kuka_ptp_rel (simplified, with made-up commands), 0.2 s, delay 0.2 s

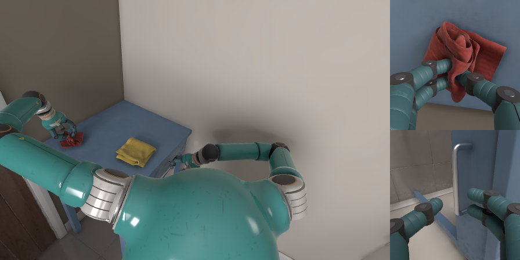R joints 87 49 -74 127 46 -62 44, 424 34 781, 30 49 -82, 43 70 57, 30, tips 0 -24 146, 12 23 146, -12 23 147. L joints 76 94 -62 64 -59 68 119, 554 553 839, 26 -25 -93, -64 68 -36, 2, tips 0 9 143, 12 -11 145, -12 -11 145. Torso joints 387. Base. Camera -223 123 1530, 78 -16 -60, -8 -98 16

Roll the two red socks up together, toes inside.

R: GRIP(30.0)
L: PTP_REL {A1 0.72, A2 -0.08, A3 -0.10, A4 -0.27, A5 -0.72, A6 0.97, A7 0.49}
L: GRIP(19.4)
L: SET_thumb({thumb_x 0.0, thumb_y 6.1, thumb_z 1.1})
L: SET_index({index_x 0.0, index_y -5.1, index_z 1.0})
L: SET_middle({middle_x 0.0, middle_y -5.2, middle_z 0.2})
